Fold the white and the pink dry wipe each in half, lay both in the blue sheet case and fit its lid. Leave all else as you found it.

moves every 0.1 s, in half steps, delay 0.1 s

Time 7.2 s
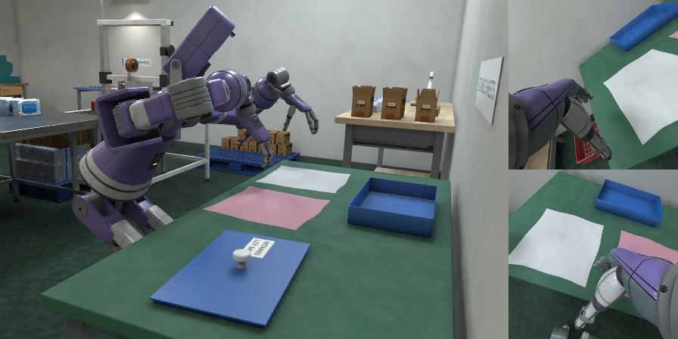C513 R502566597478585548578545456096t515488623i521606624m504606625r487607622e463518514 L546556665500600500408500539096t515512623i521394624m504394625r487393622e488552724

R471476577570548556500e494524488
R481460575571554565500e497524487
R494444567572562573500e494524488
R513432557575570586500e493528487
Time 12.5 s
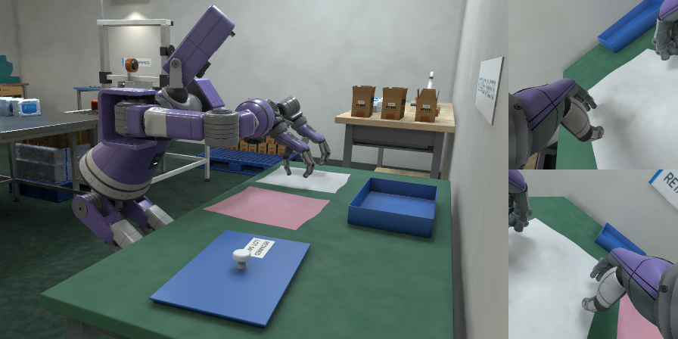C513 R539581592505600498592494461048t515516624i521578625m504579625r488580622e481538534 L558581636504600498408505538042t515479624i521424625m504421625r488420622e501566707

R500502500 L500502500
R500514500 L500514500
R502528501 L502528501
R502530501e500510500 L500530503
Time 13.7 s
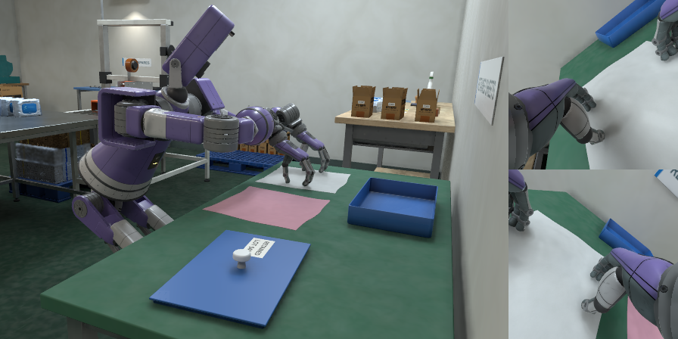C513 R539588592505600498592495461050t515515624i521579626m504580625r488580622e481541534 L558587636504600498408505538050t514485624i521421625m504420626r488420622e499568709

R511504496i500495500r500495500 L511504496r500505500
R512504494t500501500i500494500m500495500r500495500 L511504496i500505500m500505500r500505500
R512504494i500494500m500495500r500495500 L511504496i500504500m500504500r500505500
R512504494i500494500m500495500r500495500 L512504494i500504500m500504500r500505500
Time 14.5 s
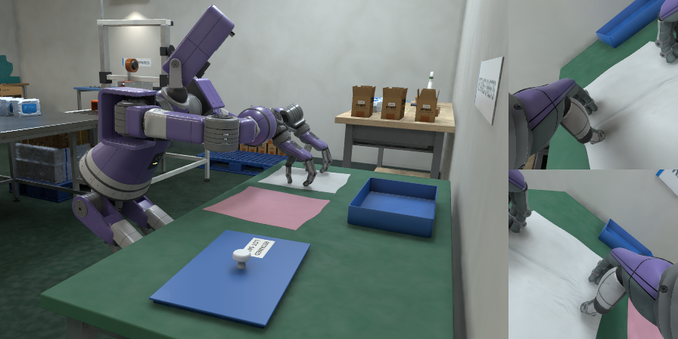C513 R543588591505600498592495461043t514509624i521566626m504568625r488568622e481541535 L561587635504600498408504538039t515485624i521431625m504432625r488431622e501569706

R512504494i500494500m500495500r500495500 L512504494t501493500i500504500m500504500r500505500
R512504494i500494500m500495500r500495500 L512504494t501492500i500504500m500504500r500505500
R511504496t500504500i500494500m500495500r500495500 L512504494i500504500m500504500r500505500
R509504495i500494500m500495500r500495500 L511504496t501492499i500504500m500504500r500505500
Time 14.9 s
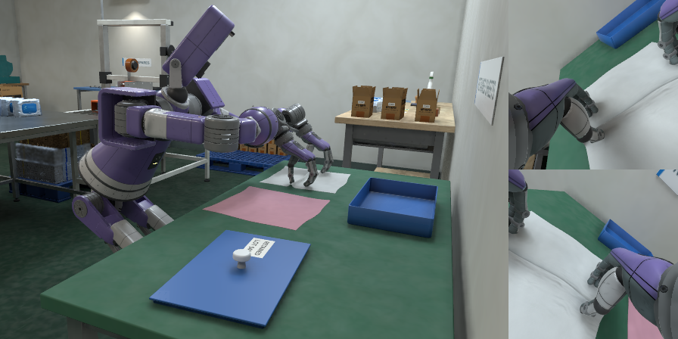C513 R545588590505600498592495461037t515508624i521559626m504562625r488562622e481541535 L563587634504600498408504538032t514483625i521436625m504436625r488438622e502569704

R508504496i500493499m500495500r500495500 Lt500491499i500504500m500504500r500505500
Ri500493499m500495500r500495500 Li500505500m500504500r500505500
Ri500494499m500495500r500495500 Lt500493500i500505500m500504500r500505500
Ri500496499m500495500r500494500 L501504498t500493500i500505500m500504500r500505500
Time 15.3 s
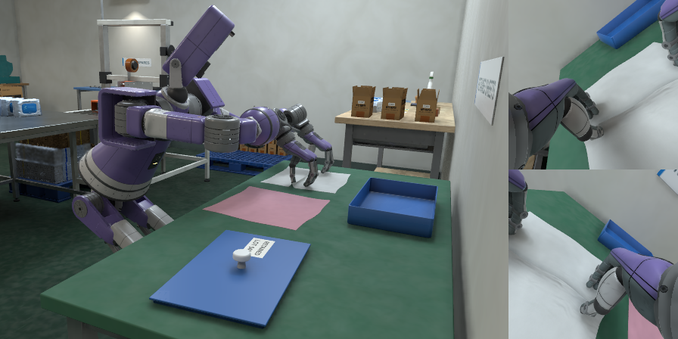C513 R546588590505600498592495462030t514509624i521551625m504556625r488556622e481541535 L564587634504600498408505538022t515478624i521441625m504441625r488444622e503570703

Ri500497499m500495500r500494500 Lt500493500i500505500m500505500r500505500
Rm500495500r500494500 Lt500491499i500505500m500505500r500506500
Rt501508500i500501501m500497500 Lt500490499i500505500m500505500
Rt501515499i500498499m500499499 Lt500490499i500505499m500505500
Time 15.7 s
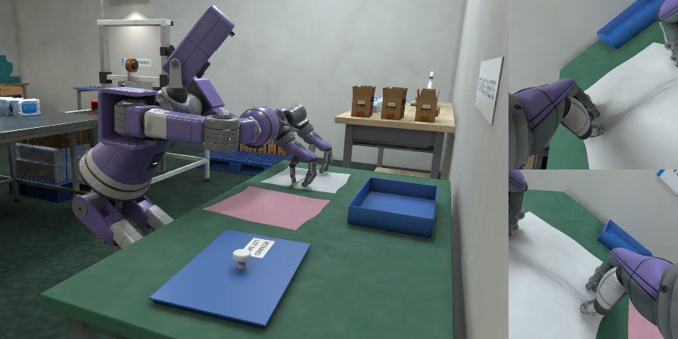C513 R546588590505600498592495462024t514509624i521547624m504550626r488549622e481541535 L564587634504600498408505538015t515476625i521447626m504447625r488450622e503570703

Rt501511500i500499500m500498500 Lt501491500i500505499m500505500
Rt500513500m500498500 Lt501491500i500504499m500504500
Rt500511500 Lt501490499
Rt500508500 Lt501488499
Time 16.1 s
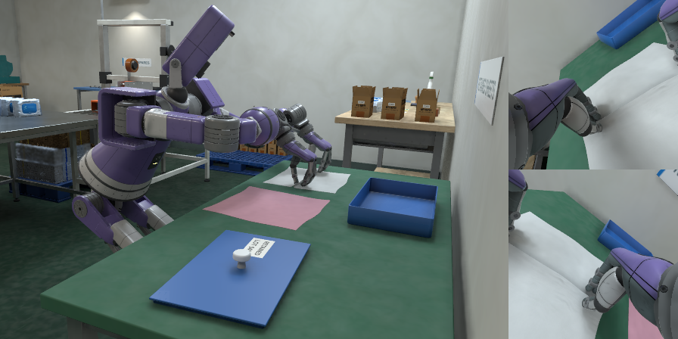C513 R546588590505600498592495462013t515518624i521544623m504548625r488547622e481541535 L564587634504600498408505538004t514471626i521452625m504453625r488453622e503570703

Rt501514498i500498499m500497499 Lt500488499
Rt502520495i499494497m500495497
Rt502525493i499491496m501494497 Lt500487498
Lt501487496i500503499m500501499
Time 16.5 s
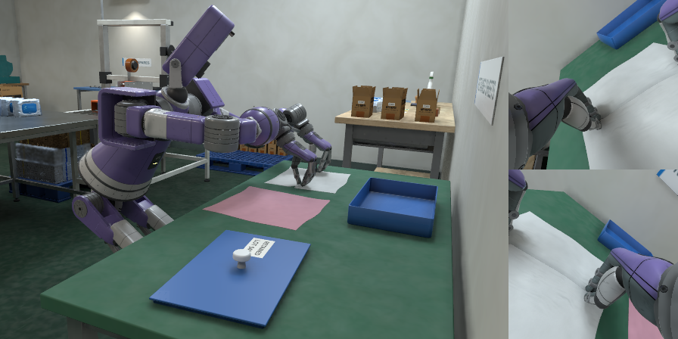C513 R546588590505600498592495461000t515530623i520541622m504544624r488547622e481541535 L564587634504600498408505538000t514466626i521453625m504454625r488453622e503570703

Lt502480493i499507497m500504498
Lt503474490i498512495m501506497
Rt503517494 Lt503475490m501506497
Li498512494
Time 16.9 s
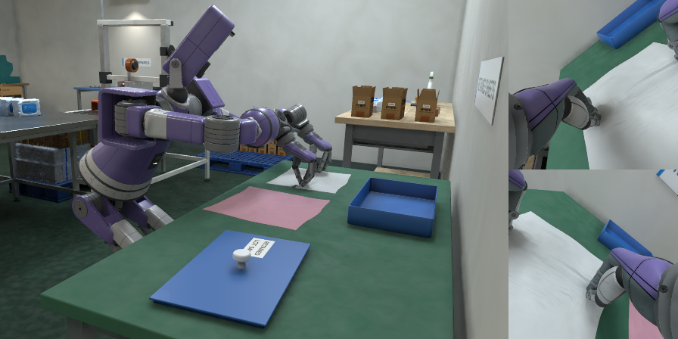C513 R546588590505600498592494461000t514533623i518542623m505542623r488547622e481541535 L564587634504600498408505538000t514459625i522453625m504454625r488453622e503570703

hold
hold
R500486500 L503490500
R500472500 L502476501t504477490
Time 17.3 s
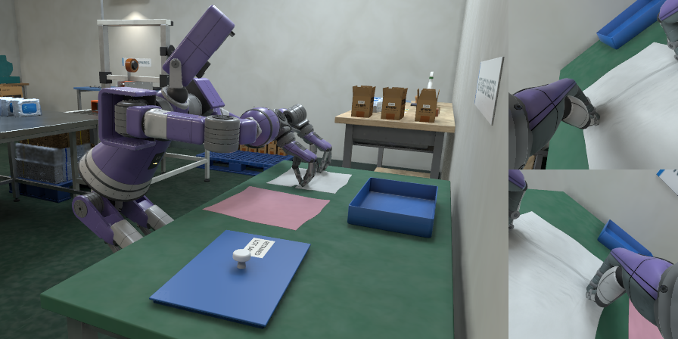C513 R546588590505600498592494461000t514534623i518543623m505542623r488547622e481541535 L564587634504600498408505538000t513458625i519451625m505454625r488453622e503570703

R500462500e502474501 L500464500
R500462500 L498462499
R500464500 L500462497
R500470500 L500468500t502497499i502501500m499497500r500497500
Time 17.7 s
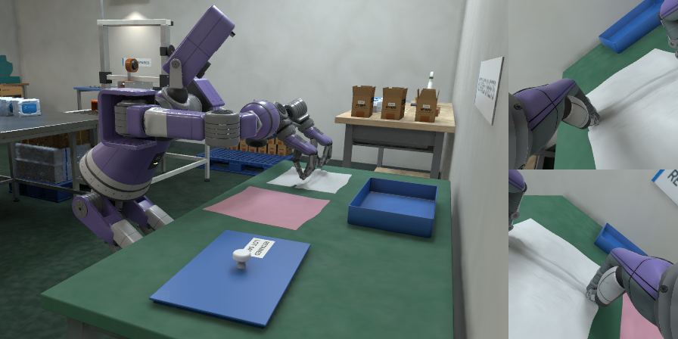C513 R546581590505600498592494461000t514534623i518543623m505542623r488547622e481537535 L564581634505600498408505538000t513458625i519451625m505453625r488453622e505568702

R500482500i502495497m499502499r500504500 L500482500i502500500
Lt502496499r500497500
Rt502508498i501499499m499504500 L500500500t502494498i500503499m500500499
Rt501497501i500503501m500505502 Lt502495499i500501500
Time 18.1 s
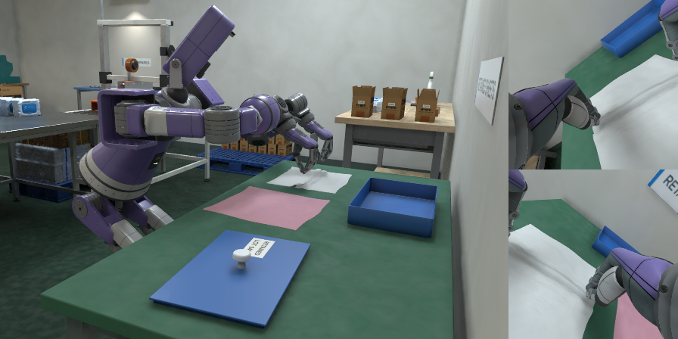C513 R546577590505600498592494461000t515536622i521545623m505544623r488550622e481535535 L564577634504600498408505539000t514459625i521451625m504451625r488450622e506566701

Rt500495501i499503501m500504502 Lt501497499i500499500m500499500
hold
Rt500501500i499500500 Li500501499
Rt501510497i500495498m500497499 Lt501497499i500502499m500501500
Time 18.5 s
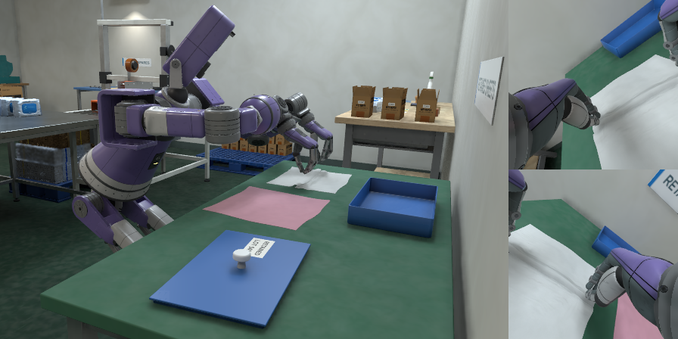C513 R546577590505600498592494461000t515533623i521548624m504549625r488551622e481535535 L564577634504600498408505538000t514458625i521449626m504450625r488449622e506566701

Rt500499501i500502501m500502500 Lt501496498
Rt500501502m500502501
Rt500500502i500503501
Ri500507501m500508501r500507500
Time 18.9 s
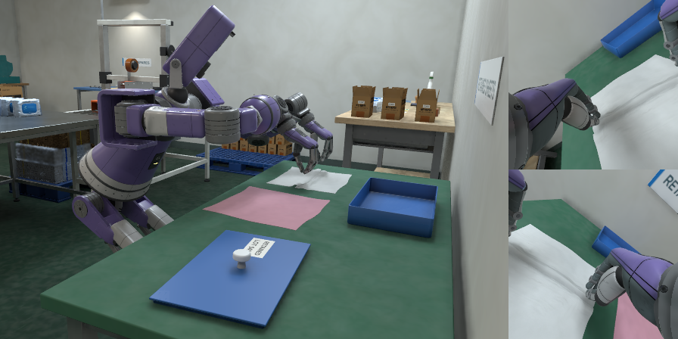C513 R546577590505600498592494461000t515534624i521549625m504549625r488551622e481535535 L564577634504600498408505538000t514458624i521449625m504450625r488449622e506566701

R500498500t500495500i500516501m500513500r500511500 Lt501502500i500497500m500495500r500495500
Rt500489500i500518501m500514500r500516500 Lt501514501i501485502m500487501r499485501
Rt500484500i500519500m500515500r500516500 Lt501522500i501480501m499477500r500480501
Ri500512499m500513500r500513500 Lt500521500i500480500m500481500r500486499
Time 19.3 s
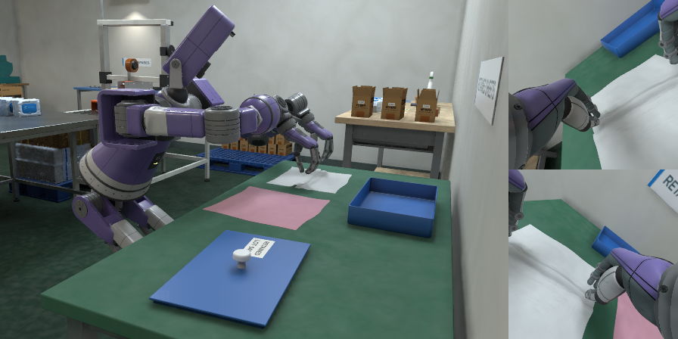C513 R546577590505600498592494461016t515531624i521563626m504561625r488561622e481535535 L564577634504600498408505538000t514461624i521445626m504446625r487444622e506566701

Rr500508500 Lm500487500r501490499
Lt500505500m501495500r500494499
Li499499499
hold
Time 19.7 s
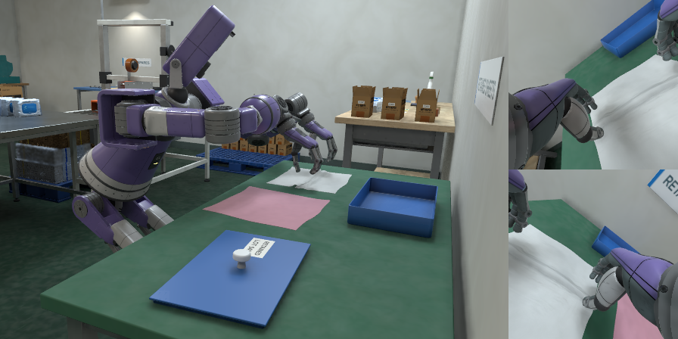C513 R546577590505600498592494461040t515520624i521574625m504574625r488574622e481535535 L564577634504600498408505538040t514481624i522426626m504426626r488427622e506566701

hold
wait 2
L500498500
hold
hold
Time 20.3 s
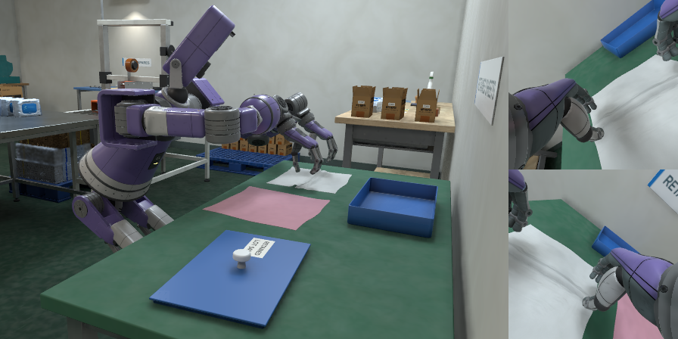C513 R546577590505600498592494461040t515519624i521574625m504574625r488574622e481535535 L564577634504600498408505538040t515481624i521426625m504426625r487425621e506566701

R500498500
hold
hold
hold
R499514502 L500514500
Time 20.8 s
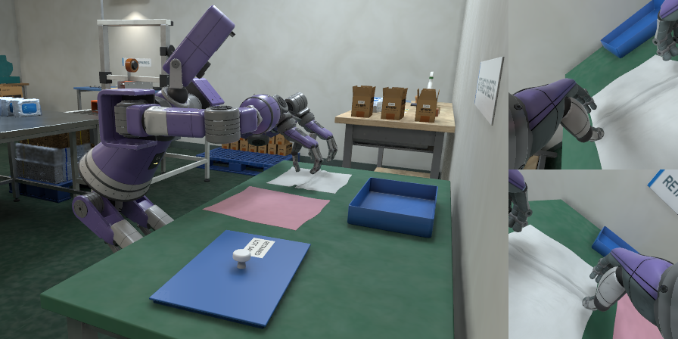C513 R546577590505600498592494461040t515519624i521574625m504574625r488574622e481535535 L564577634504600498408505538040t515481624i521426625m504426625r487425621e506566701

R495528503500498503500 L497528500502500501500
R492536504 L497536500
R493536502500500503500 L497534500
R494532501 L499530502
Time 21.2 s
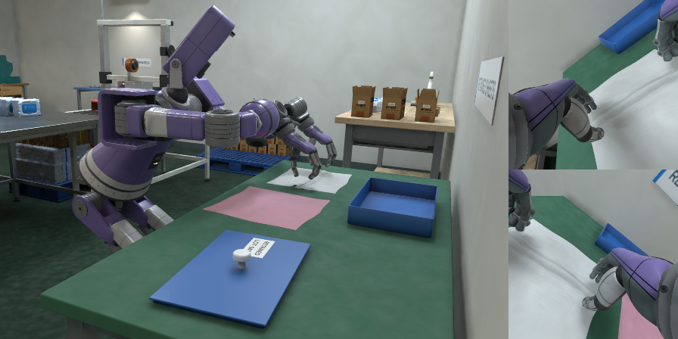C513 R545582590504600498592496462040t515519624i521574625m504574625r488574622e481538535 L564582634504600499408504539040t515481624i521426625m504426625r487425621e505568702

R497524500e500506500 L499524502
R500520500 L500520500
R500516500 L500518500
R499512502 L500512500
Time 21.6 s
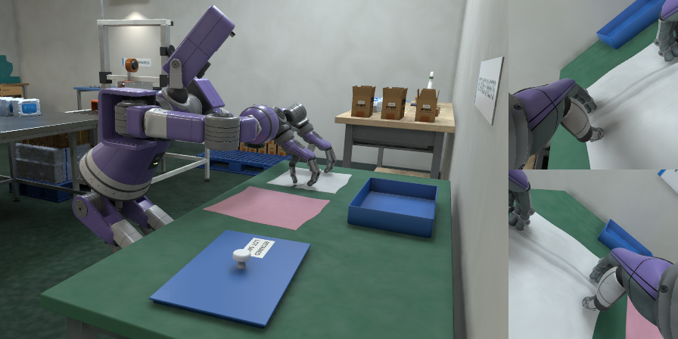C513 R544587590503600498592496462040t515519624i521574625m504574625r488574622e481540535 L563587634504600499408504539040t515481624i521426625m504426625r487425621e503570703

L500506500502500501500
L500506500
hold
Rt501503500i500498500m500497500r500496500 Lt501497501i500502501m500503500r500503500
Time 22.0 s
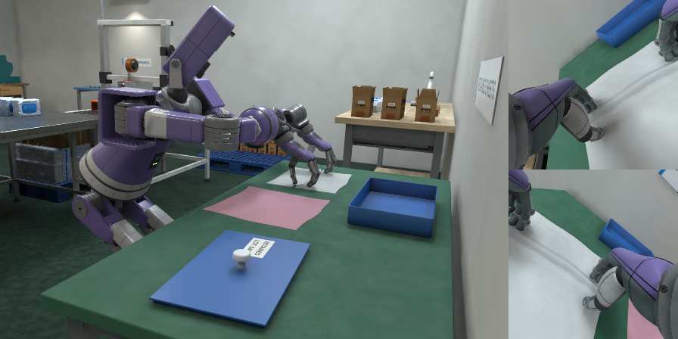C513 R544588590503600498592496462039t515520624i521574625m504574625r488574622e481541535 L563588634503600499408503539040t515481624i521426625m504426625r487425621e503570703

R503504500t500505500i500495500m500495500r500494500 L503504500t500495501i500504501m500505500r500505500
R504504498m500495500 L504504498t500495500m500505500
R508504496i500496500m500495500r500494500 L507506498t500494500i500506500m500505500r500505500
R508504496t501506500i500496500m500495500r500494500 L508506496t500492499i500507499m500505500r500505500
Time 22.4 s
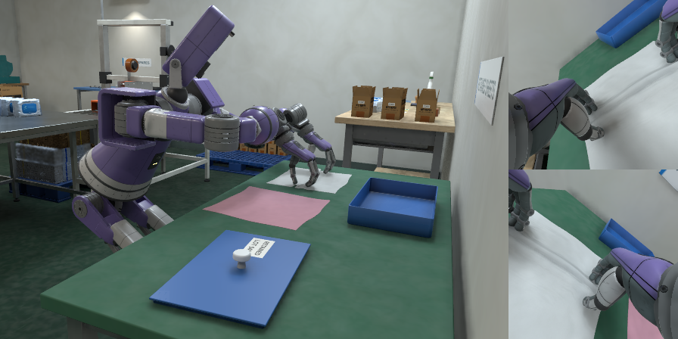C513 R544588590503600498592497462035t514520625i521570625m504569625r488569622e481541535 L564587634503600499408503539036t515480625i521430626m504431625r487430621e503570703

R508504496t501501500i500496500m500495500r500494500 L508506496i500507499m500505500r500505500
R508504496i500496500m500495500r500494500 L508506496t501491499i500506500m500505500r500505500
R509504495i500495500m500495500r500494500 L508506499i500504500m500505500r500505500
R508504496i500495500m500495500r500494500 L510504498i500504500m500505500r500505500
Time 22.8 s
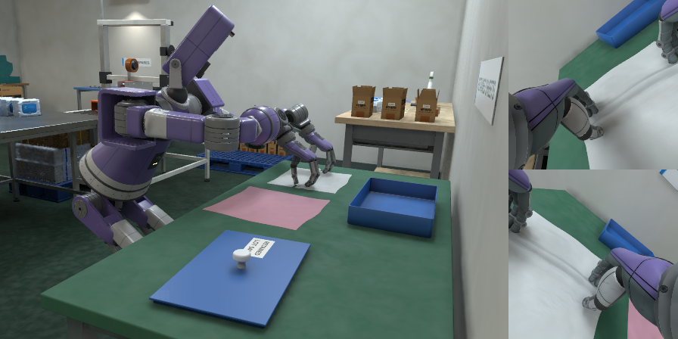C513 R546588590503600498592497462032t514518625i521565625m504563625r488561622e481541535 L565587633503600499408503539027t514479625i521437625m504437625r487436621e504570702

R508504496i500495500m500495500r500494500 Lt501492500i500506500m500505500r500505500
R508504496i500495500m500495500r500494499 L508504496t500492500m500505500r500505500
Ri500495500m500495500r500494499 Lt500492500i500505500m500505500r500505500
Ri500495500m500495500r500494500 Lt500489499i500506500m500505500r500505500
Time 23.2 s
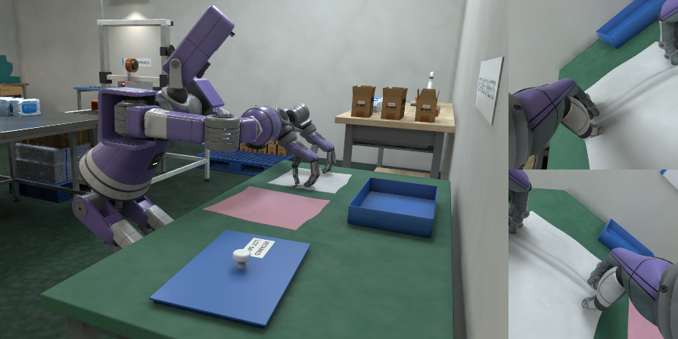C513 R547588589503600498592497462026t514517625i521559625m504557626r487554622e482541535 L566587633503600499408503539017t515475626i521443626m504443626r487442622e505570701

Ri500495500m500495500r500495500 L503506500t500489499i500506500m500506500r500505500
Ri500495500m500494500r500496500 Lt501489499i500506500m500506500r500505500
Ri500495500m500494500r500497500 Lt501489499i500506499m500506500r500505500
Ri500494499m500494499 Lt501488499m500505500r500505500
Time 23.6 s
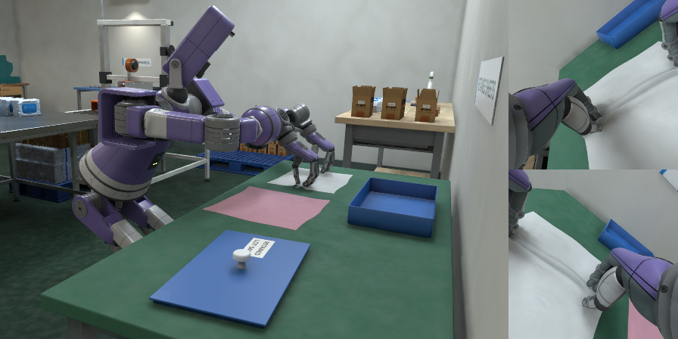C513 R547588589503600498592496462019t515519625i521554626m504552626r487548622e482541535 L566587633503600499408503539005t514469626i521450625m504450626r487448622e505570701

Ri500494499 Lt500488498i500503499r500504500
Rt500511499i500497499m500498499 Lt500489498i500501499m500501499
Rt501519496i499494497m500496498 Lt501483495i500506498m500503498
Rt502527493i499489495m500494497 Lt502475492i499510496m500505497
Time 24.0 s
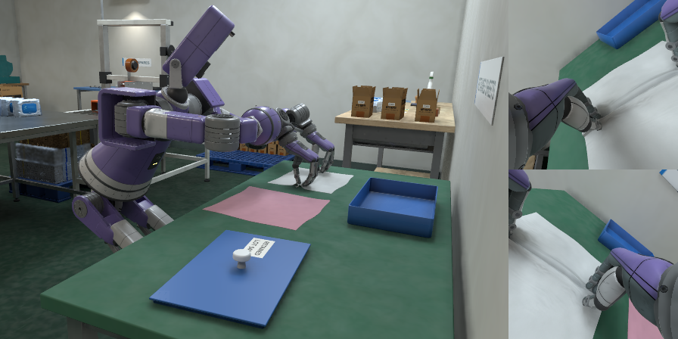C513 R547588589503600498592496462011t515523625i521549625m504547625r487547622e482541535 L566587633503600499408503539000t514468626i521452625m504453626r487453622e505570701

Rt502525493i499489496m501493497 Lt503469488i498513494m501507496
hold
Rt502518494i498490496
Rt502520494i498489495
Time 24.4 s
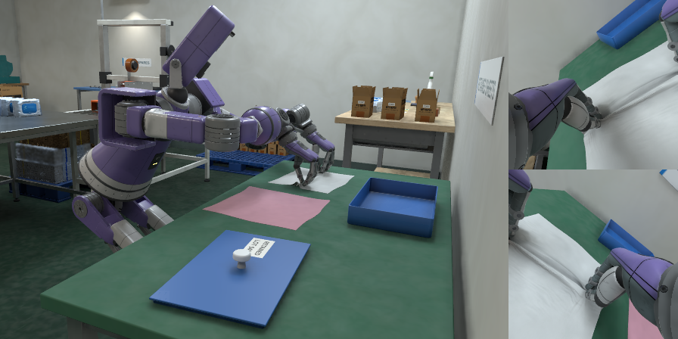C513 R547587589503600498592496462000t516533623i521545624m505544624r487547622e482541535 L566587633504600499408504539000t515463625i524453625m505453625r487453622e505570701

hold
Li495512495
Rt502520493
Rt502520493
Li494509496
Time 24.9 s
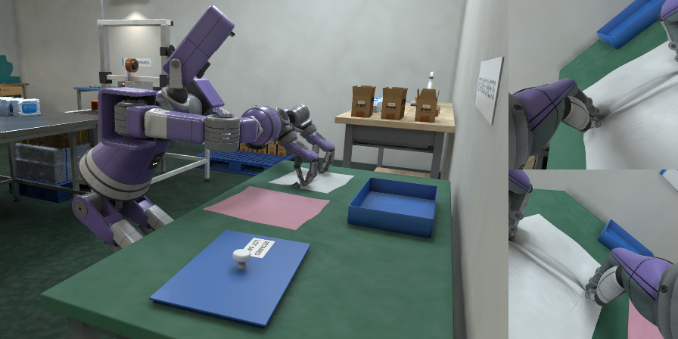C513 R547587590503600498592496462000t515534624i521545624m505544624r487547622e482541535 L566587633504600499408504539000t515463625i525455624m506452625r487453622e505570701

hold
hold
Li500513495
R501500496 L502500504
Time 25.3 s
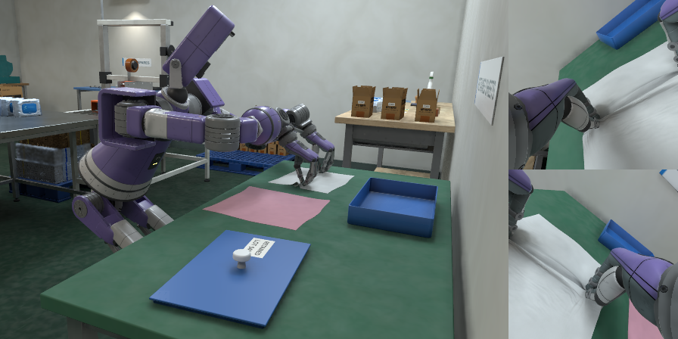C513 R547587590503600498592496462000t515534624i521545624m505544624r487547622e482541535 L566587632504600499408504539000t511463625i518452625m506452625r487453622e505570701

R501488496 L502486504
R500474497 L502472504
R500462500 L502462501e511480499
R500462500 L500462500
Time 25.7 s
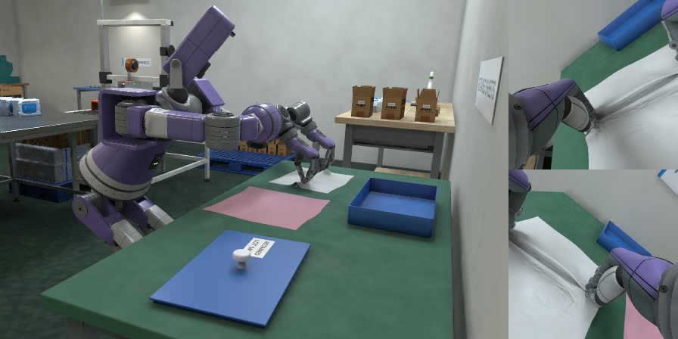C513 R547584589503600498592496462000t515534624i521546624m505544624r487547622e482539535 L566584633503600499408504539000t511463625i517452625m506451626r487453622e505569700

R500464500 L500464500
R500472500 L500472500
R500484500
L500496500
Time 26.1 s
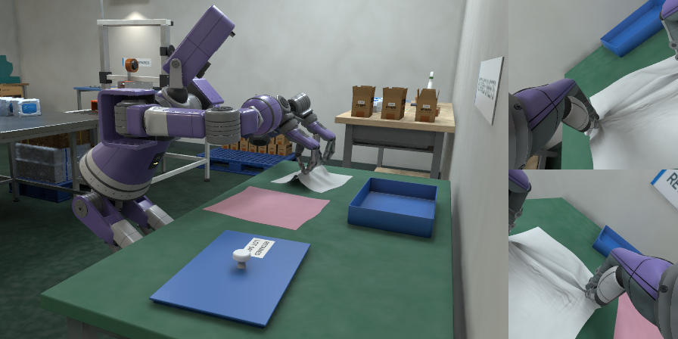C513 R547577589503600498592496462000t515534624i521546624m505544624r487547622e482536535 L566577633503600499408504539000t511463625i517452625m506451626r487453622e508566699

hold
L500500500
hold
R500504500t502518493i499490495m500498498r500501500 L500504500t506475491i502513495m499507497r500499500
R497512500t501510497i500500499m499506500r500507500 L499512502t505487495i503504498m499499498r500493501
R497520500t501499500i501513502m499513500r499518502e498504496 L497520500t504502499i502489501m498487500r499482502
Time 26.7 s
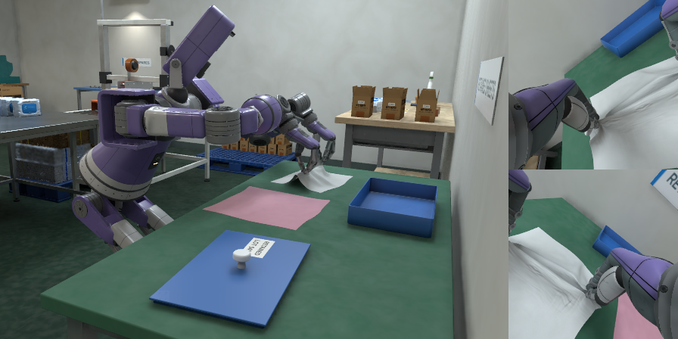C513 R547577589503600498592496462000t514534624i518546624m505544624r487547622e482536535 L566577633503600499408503539000t511463625i518452625m505451626r487453622e508566699

R497522500t502493501i502519502m499516501r499518500 L496522502t504510499i502483501m499484500r500482500
R497522500t501490501i502519500m500515501r500513500 L496522502t504512500i501479501m500485500r500486500
R496522502t500492501i501511500m500512501 L497520503i501488500r501495499
Rt500497500r501502499 L497512500t500503501i501497500m500497500
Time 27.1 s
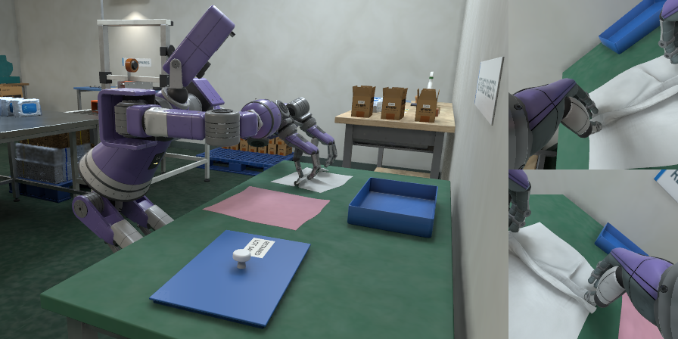C513 R546582589503600498592496462020t515528624i521565625m504561625r487566622e481537535 L565582633503600499408503539022t515471624i520434626m504435625r487434622e506567701

R496488502 L496488502t499500500r500500499
R491466505 L492468504
R485456509i500499500 L489458507
R477462515 L486462512
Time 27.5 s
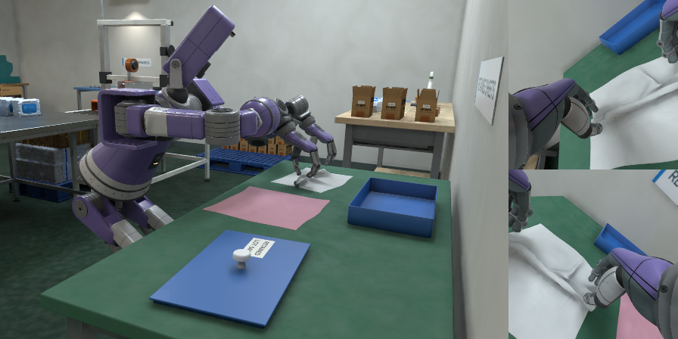C513 R545579590503600498592496462025t516527624i521567625m504567625r488567621e481537535 L564579634504600499408504539024t515472624i521434626m504433626r487433622e506567701

R467476525502500501500 L482476519500500503500
R460490534502500504500e504486511 L478490524
R454500538 L477500528502500504500
R454506538500500503500 L479504526502500504500
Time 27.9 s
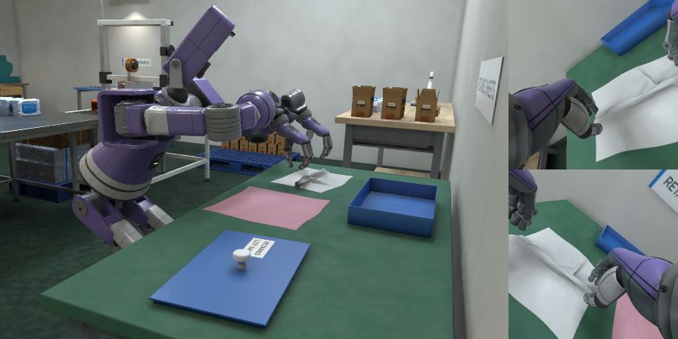C513 R538574596502600499592498462025t515527624i521566625m504567625r488567621e482534536 L560574638502600499408502539024t515472624i521434626m504433626r487433621e505564704

R458512533502500504500 L478512524
R467518525e504490511 L479518519500500503500
R475524516e502486507 L482524513
R484522507e500492500 L487522507
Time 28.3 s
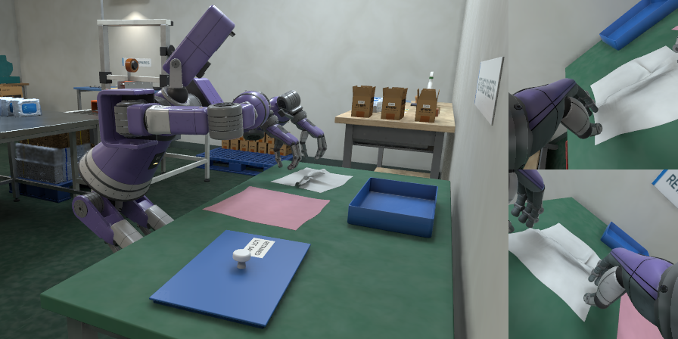C513 R530577602500600500592499462025t515527624i521566625m504567625r488567621e483533539 L556577642500600500408500538024t515472624i521434626m504433626r487433621e501562710

R492514504
hold
L500502500
L500502500
